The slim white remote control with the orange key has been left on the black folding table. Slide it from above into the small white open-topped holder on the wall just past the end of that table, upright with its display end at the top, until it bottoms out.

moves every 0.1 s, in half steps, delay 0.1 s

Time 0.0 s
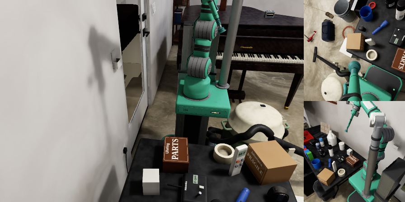C533 R562554454544588480415534460040e571525547

hold
R500504500
R500514500e500516500
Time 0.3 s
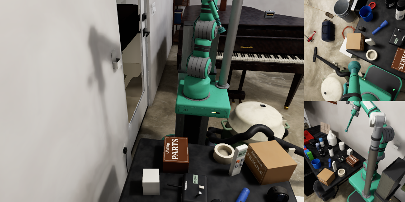C533 R563555454544588480415534460040e571525547

R500530500e498532499
R498542499e500542500
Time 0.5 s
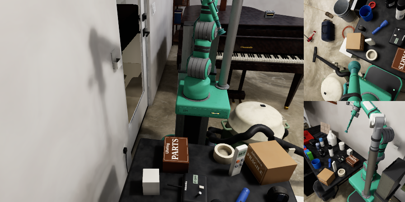C533 R563558454544588480415534460040e571529547

R498550499e501542503
R498546499e501542503
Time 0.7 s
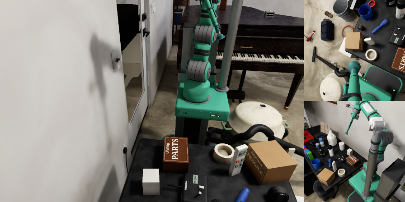C533 R563564454544588480415534460040e571533547

R498542499e500542500
R500542500e500542500
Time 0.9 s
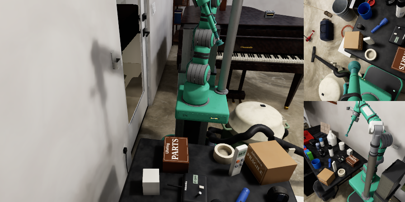C533 R562569454544588480415534460040e571538548

R500540500e500542500
R500538500e500542500
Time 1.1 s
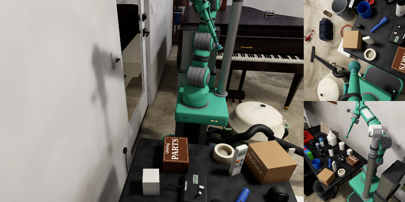C533 R563573454544588480415534460040e571543548

R498540499e500542500
R498538499e498542499
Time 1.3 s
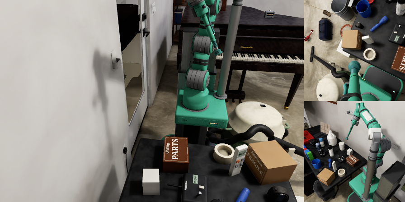C533 R563578454544588480415534460040e571547548

R500530500e497540496
R500514500e497526496
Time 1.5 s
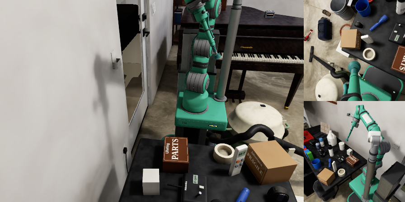C533 R563581454544588480415534460040e571552547

hold
hold
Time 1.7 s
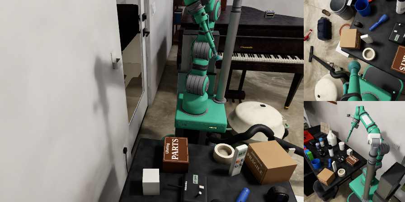C533 R563582454544588480414533460040e571553547

hold
hold
R501514494497498494500
